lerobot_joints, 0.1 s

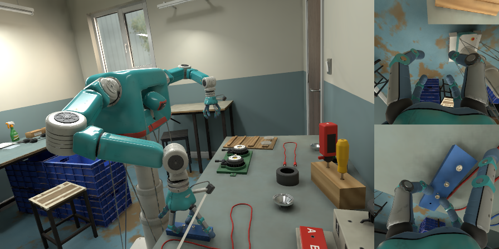R joints 24 76 -45 96 -105 71 -47, 378 -496 17, -1 -1 -100, -34 -94 2, 20, tips 0 -17 111, 95 0 110, 0 17 111, -92 0 112. L joints 39 95 -52 130 -94 74 -2, 310 401 152, -1 0 -100, 65 -76 -1, 64, tips 0 39 123, 39 0 123, 0 -38 123, -39 0 123. Torso joints 513. Base. Camera 605 -1033 453, -31 93 -23, 95 28 -13
{"right_j1.pos": 24.3, "right_j2.pos": 75.7, "right_j3.pos": -45.2, "right_j4.pos": 95.6, "right_j5.pos": -105.4, "right_j6.pos": 70.7, "right_j7.pos": -46.6, "right_grip.pos": 16, "right_thumb_x.pos": 0.0, "right_thumb_y.pos": -16.8, "right_thumb_z.pos": 111.0, "right_index_x.pos": 94.5, "right_index_y.pos": 0.0, "right_index_z.pos": 110.1, "right_middle_x.pos": 0.0, "right_middle_y.pos": 16.6, "right_middle_z.pos": 111.2, "right_ring_x.pos": -92.0, "right_ring_y.pos": 0.0, "right_ring_z.pos": 112.2, "left_j1.pos": 38.9, "left_j2.pos": 95.0, "left_j3.pos": -51.8, "left_j4.pos": 130.3, "left_j5.pos": -93.5, "left_j6.pos": 73.9, "left_j7.pos": -1.9, "left_grip.pos": 50, "left_thumb_x.pos": 0.0, "left_thumb_y.pos": 38.7, "left_thumb_z.pos": 123.3, "left_index_x.pos": 38.9, "left_index_y.pos": 0.0, "left_index_z.pos": 123.2, "left_middle_x.pos": 0.0, "left_middle_y.pos": -38.3, "left_middle_z.pos": 123.3, "left_ring_x.pos": -38.7, "left_ring_y.pos": 0.0, "left_ring_z.pos": 123.3, "t1.pos": 513.2, "forward.pos": 0.0, "left.pos": 0.0, "turn_left.pos": 0.0}

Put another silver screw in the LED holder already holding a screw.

{"right_j1.pos": 24.2, "right_j2.pos": 75.8, "right_j3.pos": -45.2, "right_j4.pos": 95.7, "right_j5.pos": -105.4, "right_j6.pos": 70.6, "right_j7.pos": -46.6, "right_grip.pos": 9, "right_thumb_x.pos": 0.0, "right_thumb_y.pos": -11.8, "right_thumb_z.pos": 111.0, "right_index_x.pos": 96.8, "right_index_y.pos": 0.0, "right_index_z.pos": 107.9, "right_middle_x.pos": 0.0, "right_middle_y.pos": 11.6, "right_middle_z.pos": 111.2, "right_ring_x.pos": -95.4, "right_ring_y.pos": 0.0, "right_ring_z.pos": 108.9, "left_j1.pos": 38.9, "left_j2.pos": 95.0, "left_j3.pos": -51.8, "left_j4.pos": 130.3, "left_j5.pos": -93.5, "left_j6.pos": 73.9, "left_j7.pos": -1.9, "left_grip.pos": 51, "left_thumb_x.pos": 0.0, "left_thumb_y.pos": 38.2, "left_thumb_z.pos": 123.3, "left_index_x.pos": 38.8, "left_index_y.pos": 0.0, "left_index_z.pos": 123.2, "left_middle_x.pos": 0.0, "left_middle_y.pos": -38.0, "left_middle_z.pos": 123.3, "left_ring_x.pos": -39.6, "left_ring_y.pos": 0.0, "left_ring_z.pos": 123.3, "t1.pos": 513.2, "forward.pos": -0.1, "left.pos": 0.0, "turn_left.pos": 0.0}
